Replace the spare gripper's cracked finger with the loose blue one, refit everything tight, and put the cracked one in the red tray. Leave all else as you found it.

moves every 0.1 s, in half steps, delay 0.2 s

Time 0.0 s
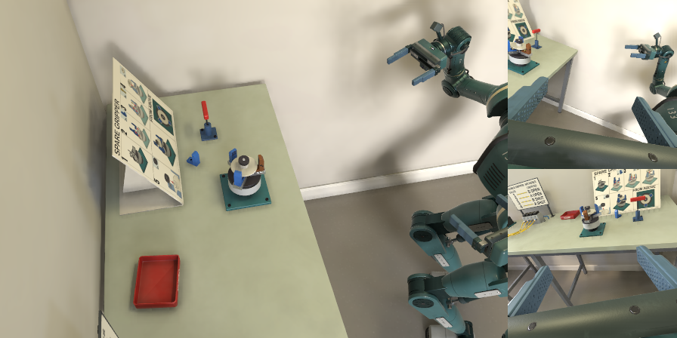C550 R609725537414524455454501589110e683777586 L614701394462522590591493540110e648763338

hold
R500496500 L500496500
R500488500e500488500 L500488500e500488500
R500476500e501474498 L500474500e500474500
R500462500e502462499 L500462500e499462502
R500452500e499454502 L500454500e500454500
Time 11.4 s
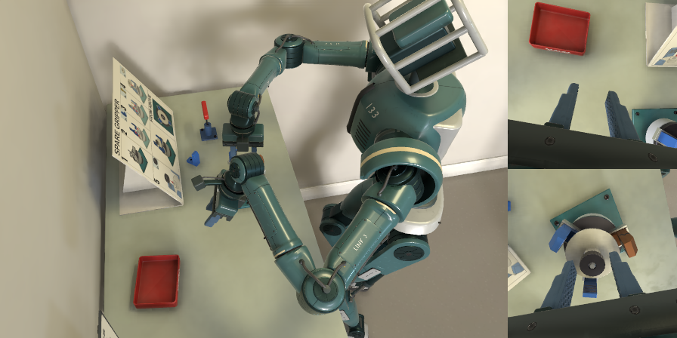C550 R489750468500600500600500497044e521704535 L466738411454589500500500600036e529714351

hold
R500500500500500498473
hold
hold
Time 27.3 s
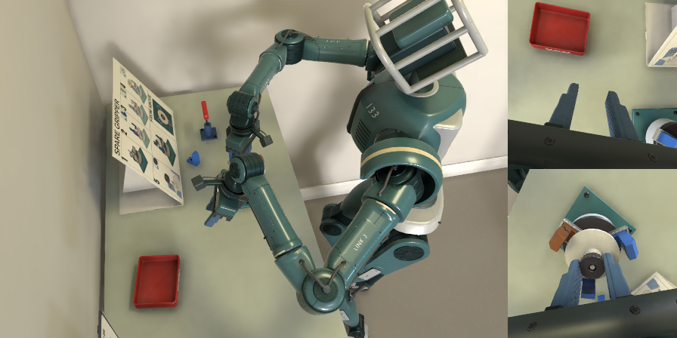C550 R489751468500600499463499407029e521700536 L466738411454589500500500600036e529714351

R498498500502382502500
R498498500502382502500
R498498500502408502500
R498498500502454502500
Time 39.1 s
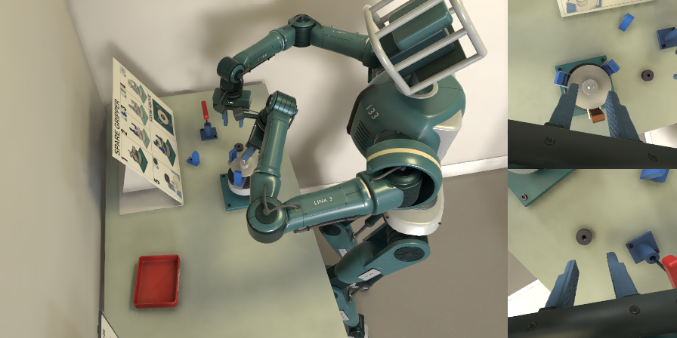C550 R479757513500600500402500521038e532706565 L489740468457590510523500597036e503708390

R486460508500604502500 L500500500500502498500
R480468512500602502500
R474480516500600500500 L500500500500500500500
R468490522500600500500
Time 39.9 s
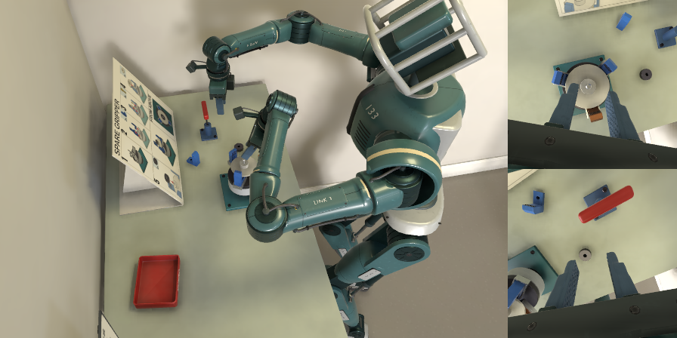C550 R469746519501600500514500599038e530701562 L489740468458590510524500597036e502708390

R462500525500602500500
R466504523500598500500
R470508520500592502500
R480512514502570502500
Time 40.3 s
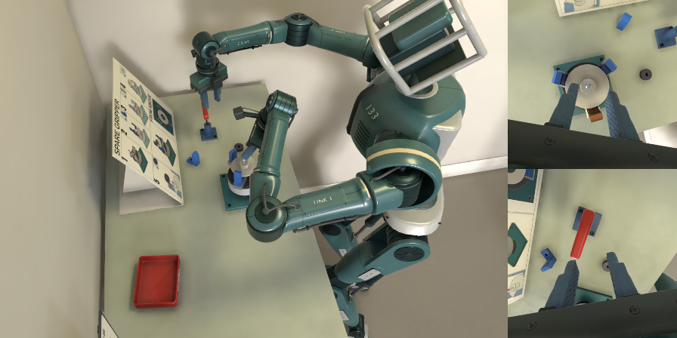C550 R461746525500600499577500564038e528701558 L489740468458590510524500597036e502708390

R490512508502548500500
R496506502500524500500
R498502502
hold
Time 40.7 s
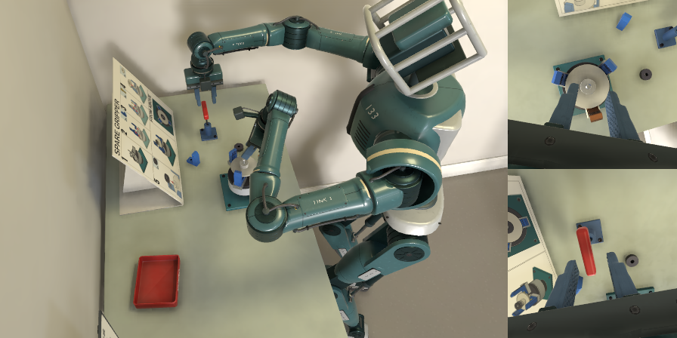C550 R457748527500600500597500522038e526701555 L489740468458590510524500597036e502708390

hold
L496508500
L492518498
L490532498
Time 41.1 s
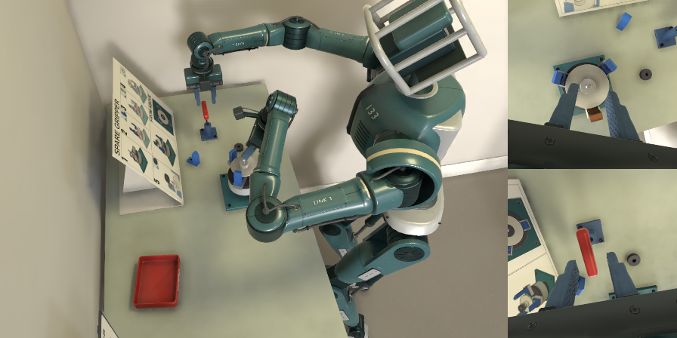C550 R457748527500600500598500521038e526701555 L489740468458590510524500597036e502708390

L490544498
L492548498
L496544500
L500532500
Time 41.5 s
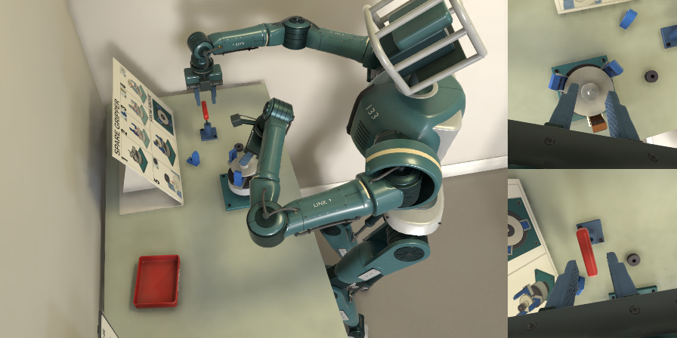C550 R457748527500600500598500521038e526701555 L487748468458590510524500597036e503711389

L500520500
hold
hold
hold
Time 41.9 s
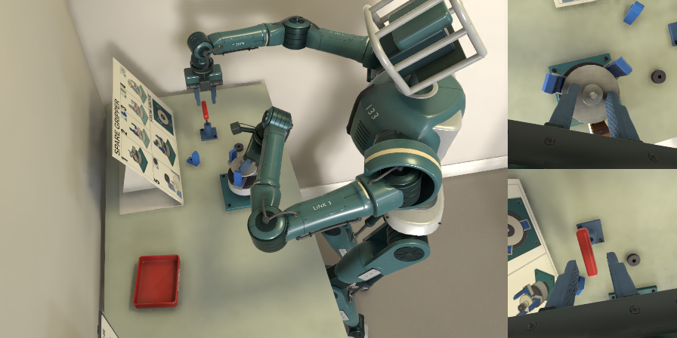C550 R457748527500600500598500522038e526701555 L486754468458590510524500597036e504715388

L500500500500500500479
hold
hold
hold
hold
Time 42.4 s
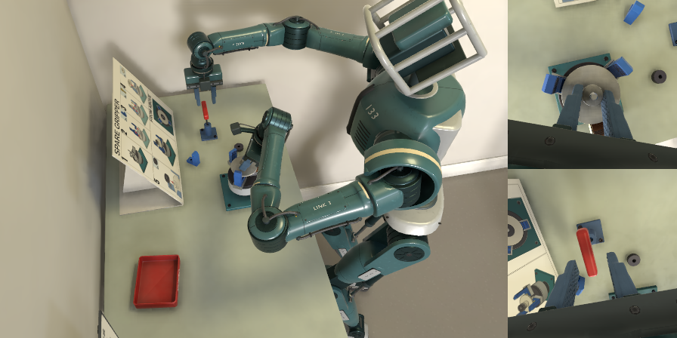C550 R457748527500600500598500521038e526701555 L486754468458590510524500597024e504715388

hold
hold
L500500500500500500490
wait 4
L500492500
L500484500
L500470500
L500460500
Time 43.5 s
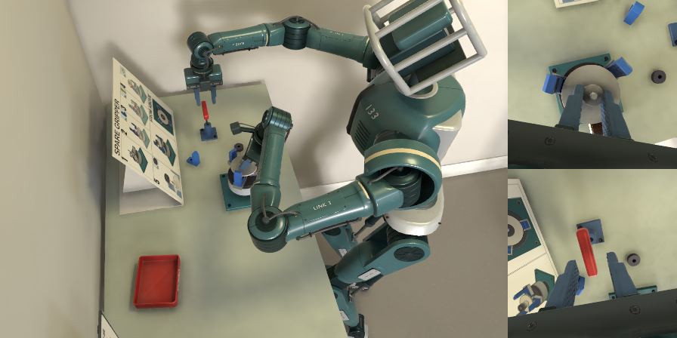C550 R457748527500600500598500522038e526701555 L486753468458590510524500597023e504715388

L500452502
L500450498
L496450490
L494458472
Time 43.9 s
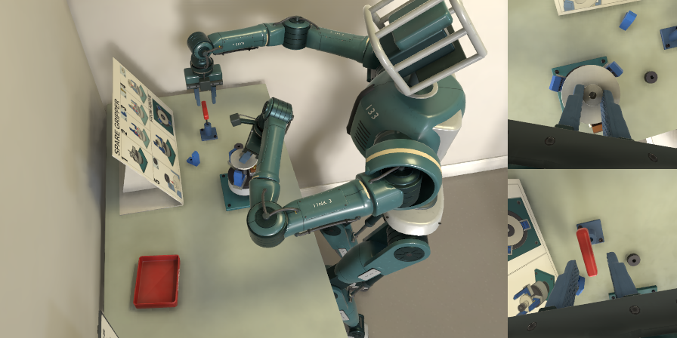C550 R457748527500600500598500522038e526701555 L486744468458590511524500597023e503711389

L485478442500498500500
L477496410500496500500
L470514392500496500500
L470528392500496500500e560506397
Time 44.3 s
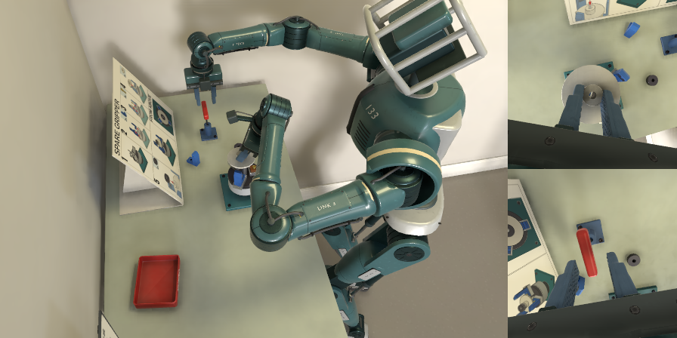C550 R457748527500600500598500521038e526701555 L484737459458590510523500597023e504707384

L475552408498494500500
L481578428
L485600444500496500500
L489610452500496500500
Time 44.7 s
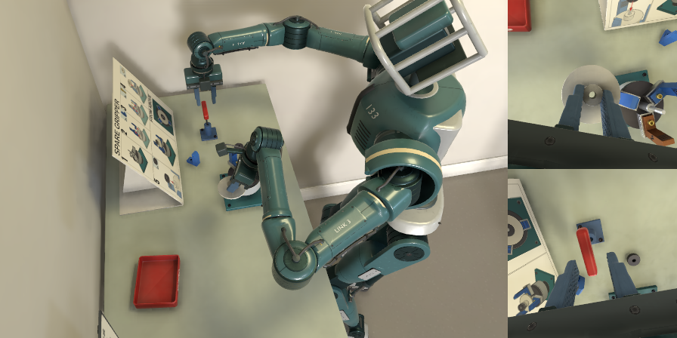C550 R457748527500600500598500522038e526701555 L479745438457590508520500598023e516709363

L491606462500496500500
L494592474500496500500
L498578486
L500564494
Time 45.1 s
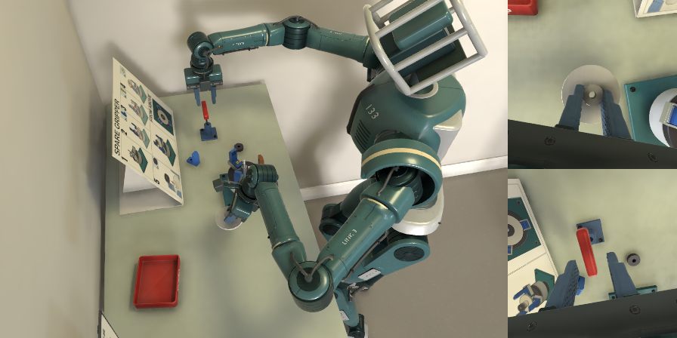C550 R457748527500600500598500522038e526701555 L476767429458590507517500599023e525717355

L500548500e502512502
L500536500e500506502
L500524500
L500514500
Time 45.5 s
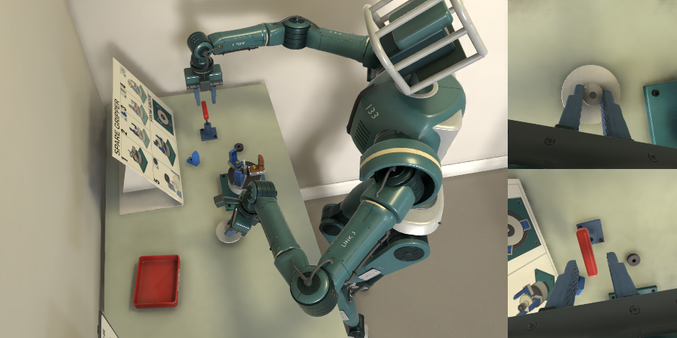C550 R457748527500600500598500522038e526701555 L476780427457590507517500599023e527721355

L500506500
hold
hold
L500500500
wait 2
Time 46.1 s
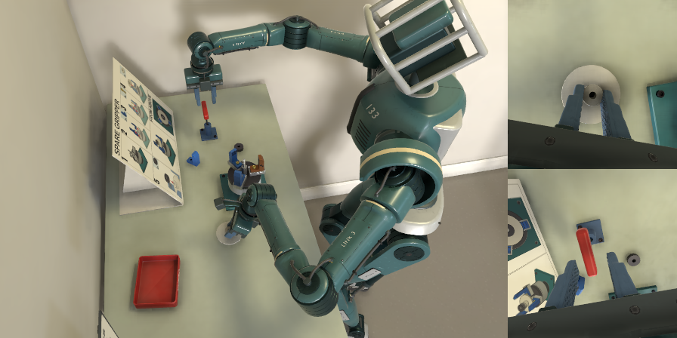C550 R457748527500600500598500522038e526701555 L476782428457590507517500599023e527722355

hold
L500500500500500500519
hold
hold
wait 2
